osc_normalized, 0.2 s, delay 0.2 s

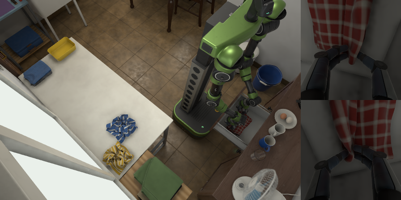R 343 -94 29, 22 5 -98, 98 3 22, 11, tips 0 -15 144, 12 14 145, -12 14 146. L 339 92 30, 22 -9 -97, -98 -2 -22, 13, tips 0 15 144, 12 -15 146, -12 -15 146. Base. Camera 238 -958 1827, -31 29 -91, 73 68 -3

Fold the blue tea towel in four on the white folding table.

[0.007, -0.001, -0.004, 0.000, 0.028, 0.001, 0.44, 0.000, -0.028, -0.001, 0.000, 0.030, -0.001, 0.000, 0.027, -0.001, 0.008, -0.001, -0.004, -0.001, 0.034, 0.000, 0.42, 0.000, 0.029, -0.001, 0.000, -0.028, 0.000, 0.000, -0.022, -0.001, 0.000, 0.000, 0.000]
